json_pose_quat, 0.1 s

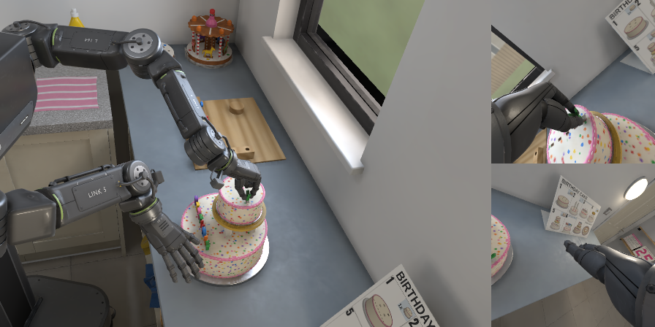R 546 -180 1130, 0 0 -100, 90 -43 0, 26, tips 58 74 72, 27 109 92, 5 116 97, -17 109 93, -38 93 80. L 686 35 1132, 11 3 -99, -91 -40 -12, 0, tips 13 -31 105, 13 -48 106, 5 -37 56, -8 -35 49, -18 -34 45. Base. Camera 678 -719 1909, -1 75 -67, 98 12 12
{"right": {"position": [0.546, -0.180, 1.130], "rotation": [0.000, 0.845, 0.535, -0.001], "gripper": 0.026, "thumb": [0.058, 0.074, 0.072], "index": [0.027, 0.109, 0.092], "middle": [0.005, 0.116, 0.097], "ring": [-0.017, 0.109, 0.093], "little": [-0.038, 0.093, 0.080]}, "left": {"position": [0.686, 0.035, 1.132], "rotation": [0.045, -0.836, 0.545, -0.039], "gripper": 0.000, "thumb": [0.013, -0.031, 0.105], "index": [0.013, -0.048, 0.106], "middle": [0.005, -0.037, 0.056], "ring": [-0.008, -0.035, 0.049], "little": [-0.018, -0.034, 0.045]}, "base": [0.000, 0.000, 0.000]}

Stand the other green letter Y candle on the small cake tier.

{"right": {"rotation": [0.001, 0.845, 0.535, -0.001], "middle": [0.004, 0.116, 0.098], "little": [-0.038, 0.092, 0.080]}, "left": {"position": [0.686, 0.035, 1.127], "index": [0.013, -0.049, 0.106], "ring": [-0.008, -0.036, 0.049]}}
